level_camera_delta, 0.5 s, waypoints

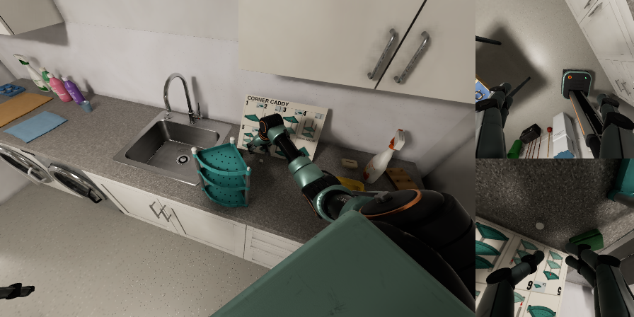R 97 653 648, -12 92 37, -96 -1 -29, 31, tips 0 -25 145, 12 24 147, -12 24 147. L -471 435 12, 0 100 0, 85 0 53, 126, tips 0 75 145, 12 -74 147, -12 -74 147. Base. Head -32 48. Camera 784, 0 74 67, 100 0 0

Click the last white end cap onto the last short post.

R541569499502508498499t500500500i500500501m500500500 L500500500500500500500 B500500500 E500500
